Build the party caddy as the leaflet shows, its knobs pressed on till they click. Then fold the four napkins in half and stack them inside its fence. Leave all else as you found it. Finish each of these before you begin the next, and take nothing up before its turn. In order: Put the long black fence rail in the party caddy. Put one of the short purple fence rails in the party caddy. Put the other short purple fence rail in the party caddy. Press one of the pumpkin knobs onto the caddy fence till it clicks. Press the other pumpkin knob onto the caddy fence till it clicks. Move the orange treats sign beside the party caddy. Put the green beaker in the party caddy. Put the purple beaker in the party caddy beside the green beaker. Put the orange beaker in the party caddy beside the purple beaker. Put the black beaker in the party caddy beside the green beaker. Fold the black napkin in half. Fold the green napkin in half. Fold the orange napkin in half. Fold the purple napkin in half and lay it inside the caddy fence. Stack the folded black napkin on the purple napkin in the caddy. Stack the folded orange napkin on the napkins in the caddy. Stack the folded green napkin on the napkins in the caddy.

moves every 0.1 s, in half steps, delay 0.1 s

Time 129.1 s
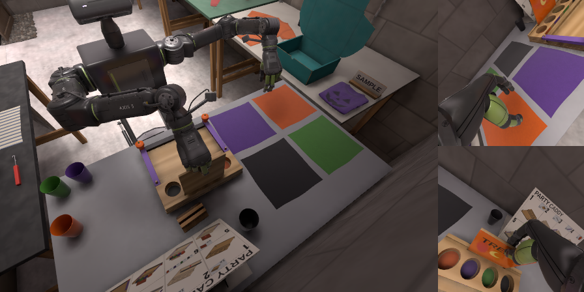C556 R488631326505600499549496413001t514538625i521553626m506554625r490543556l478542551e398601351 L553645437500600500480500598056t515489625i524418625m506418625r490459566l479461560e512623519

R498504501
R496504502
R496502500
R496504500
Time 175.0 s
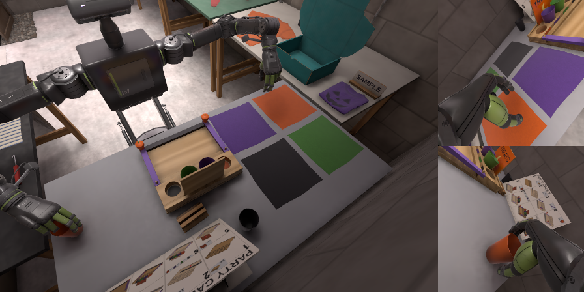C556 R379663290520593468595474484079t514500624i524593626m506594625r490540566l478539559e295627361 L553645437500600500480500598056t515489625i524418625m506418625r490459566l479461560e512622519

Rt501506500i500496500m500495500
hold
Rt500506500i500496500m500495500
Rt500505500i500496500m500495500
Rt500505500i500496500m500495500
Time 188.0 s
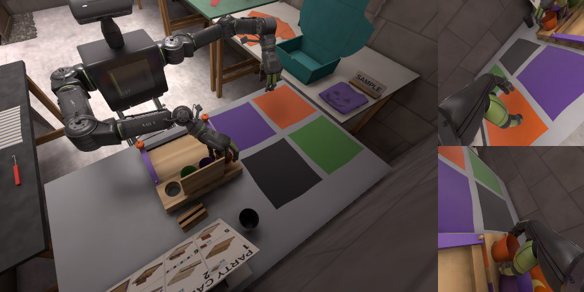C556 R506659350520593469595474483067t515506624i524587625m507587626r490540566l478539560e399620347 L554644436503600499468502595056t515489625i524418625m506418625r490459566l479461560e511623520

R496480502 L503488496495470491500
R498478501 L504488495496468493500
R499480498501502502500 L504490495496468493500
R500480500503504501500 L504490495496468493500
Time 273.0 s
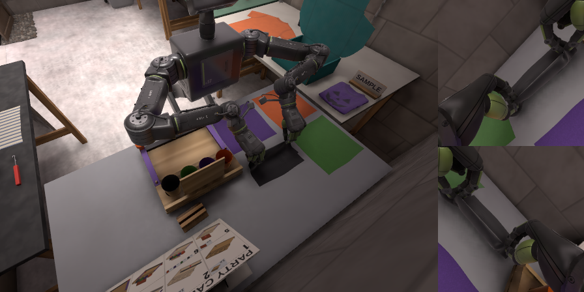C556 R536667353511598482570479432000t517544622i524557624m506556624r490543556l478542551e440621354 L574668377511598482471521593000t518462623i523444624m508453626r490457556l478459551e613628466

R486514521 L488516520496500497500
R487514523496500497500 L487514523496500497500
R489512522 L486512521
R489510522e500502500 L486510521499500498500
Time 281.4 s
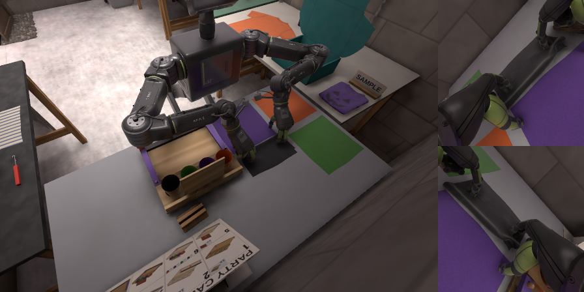C556 R526675365498600504571505430070t515504624i523589626m506590625r490540566l478539559e437623354 L564676391497600504470496595070t515496624i524411626m506411625r490460566l479461560e614629467

R497500511m499498500 L496500509m500501500
R496498509 L497500511
R496498509m500498500 L497500511m501501500
R496498509 L496500509
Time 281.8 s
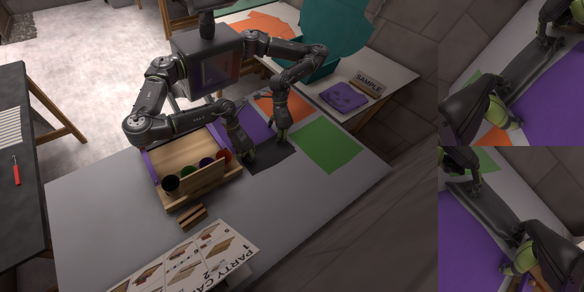C556 R526675367498600504571505430070t515504624i523589626m506589625r490540566l478539559e437623354 L564676392497600504470496595070t515496624i524411626m506411625r490460566l479461560e614629468

R497500511 L494500510
R497500511 L494500510m500501500
R496498509m501500500 L496500509
R496500509 L496500509m500500501
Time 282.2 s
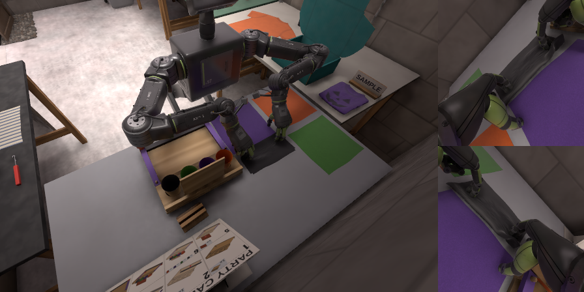C556 R525675368498600504571505430069t515504624i523589626m506588625r490540566l478539559e438623354 L563676394497600504470496595070t515496624i524411626m507411625r490460566l479461560e614629468

R496500509 L496498509
R497500511 L497500511
R496498509 L497500508
Rm499500501 Lm499502500
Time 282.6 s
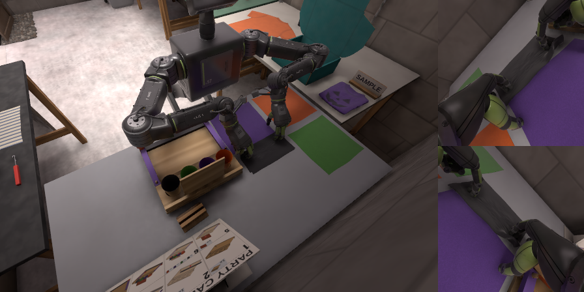C556 R524675370498600504571504430070t515504624i523589626m507589625r490540566l478539559e438623354 L562676395497600504470496595071t515496624i524411626m507410626r490460566l479461560e614629469

hold
Lm499503499
hold
R500500500
R503500496 Lm500501500
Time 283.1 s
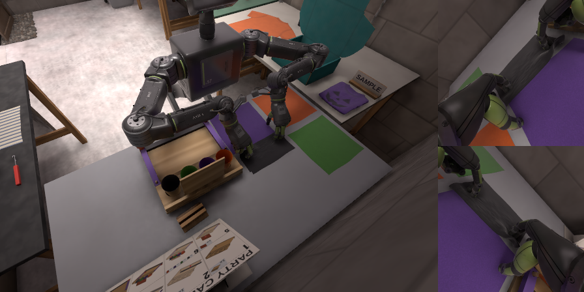C556 R524675371498600504571505430070t515504624i523589626m506589626r490540566l478539559e438623354 L562676396497600504470495595070t515496624i524411626m506411625r490460566l479461560e614629469

R504500495m500501500
R504500495
R505500497 Lm500500501
R507500496m500503500 Li499500500
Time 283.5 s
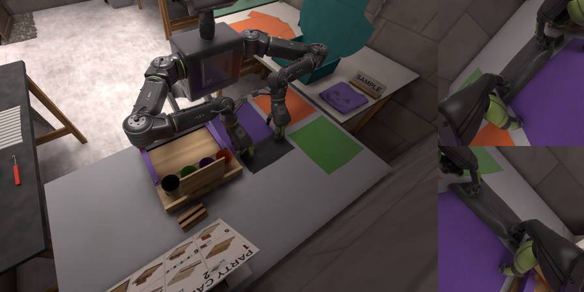C556 R525675370497600504571505430069t515504624i523589626m506587625r490540566l478539559e438623354 L562676396497600504470495595070t515496624i524411626m506412625r490459566l479461560e614629469

R505500497
Lm501500500
Rm500503500
Li501500500m501499500
Rm500503500
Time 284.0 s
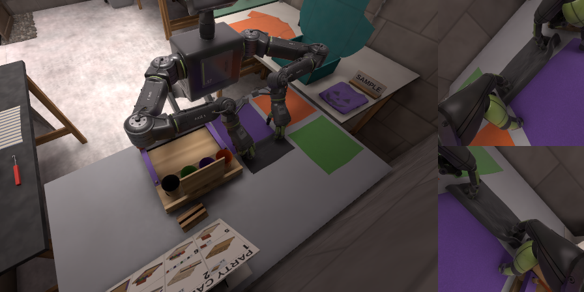C556 R526675369498600504571505430070t515504624i523589626m506589625r490540566l478539559e439623354 L562676396497600504470495595070t515496624i523411625m507412625r490460566l479461560e614629469

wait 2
R498496501 L498498501m500499500
R498494501t500506500i500495500m500495501 L496494502
R499490503t500502500i500499500m500499500 L496490502
R496488505t500506500i500497500m500496500r500500499l501500499 L499486503499500498500
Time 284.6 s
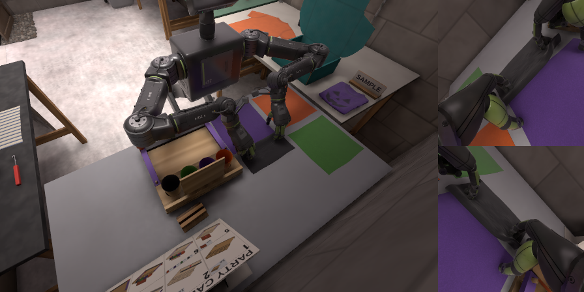C556 R526675369497600504571505430065t515507625i523587626m506588626r490540566l478539559e439623354 L562676396497600504470495595070t515496624i524411626m507411625r490460566l479461560e614629469

R494490510i500496500m500495500r500501500l501500500 L499484503
R491494514t500504500 L498482501497500499500
R490496516t500504500i500496500m500495500r500500501 L498484501497500499500
R489496514t500499500i501500500m500499500 L500484500
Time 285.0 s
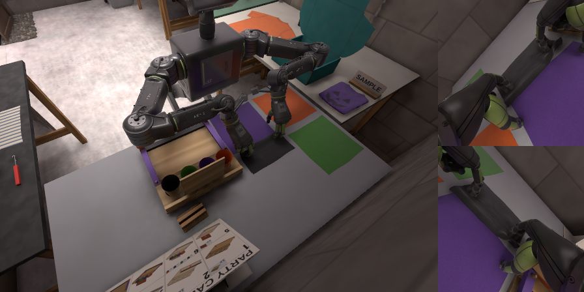C556 R525673371497600504571505430057t515511625i523583626m506583626r490541566l479539559e439623354 L562673396498600503470497595070t515496624i524411626m507411625r490460566l479461560e614627469

R491496514t500505500i500497500m500497500r500500499 L500484500499500498500
R492494515t500502500i500497500r499500500 L498484501
R493486513t500505500r500500499 L499484503499500498500
R494476510497498499500t500499500i500499500r500500501 L499484503497500499500
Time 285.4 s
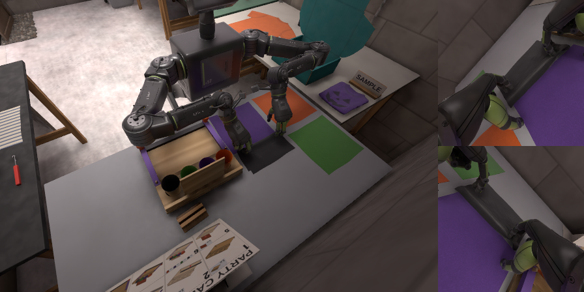C556 R523672374497600504571505430050t515514625i524580626m506580626r490540566l479539559e438622354 L562670396499600502470497595070t515496624i524411626m507411625r490460566l479461560e614626469

R495470507496498497500t500499500 L498484501497500499500
R495470507495500496500t500499500 L498486501
R496474505496500497500 L498488501499500498500
R497482504497500499500
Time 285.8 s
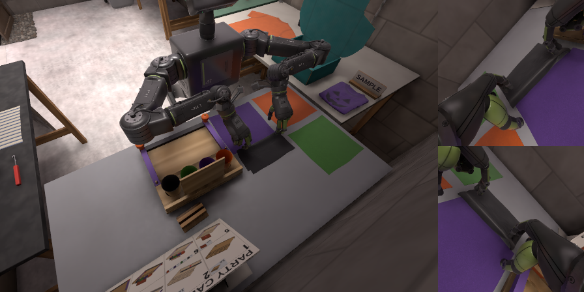C556 R522667375500600501572501430050t515514625i524580626m506580626r490540567l479539560e437620354 L562667396500600501470499595070t515496624i524411626m507411625r490459566l479461560e614625469

L499496503
hold
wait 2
R499498498t500490500i500510500m500510500 L500498500
R502500495 L501500497
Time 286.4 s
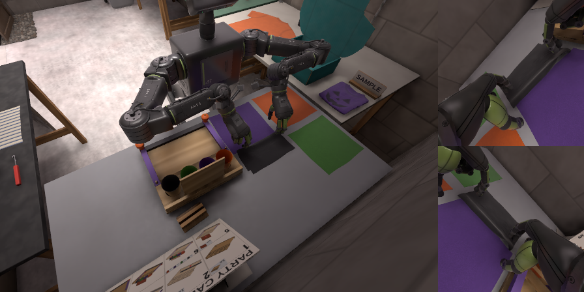C556 R522665375500600501572501430050t515514625i524580626m506580626r490540567l479539560e438619354 L562667396500600501470499595070t515496624i524411626m507411625r490460566l479461560e614624469

R503504492 L502504495501500502500
R505508488503500501500 L503508494
R505508484 L505510493503500501500
R504508482503500501500 L504512491503500501500
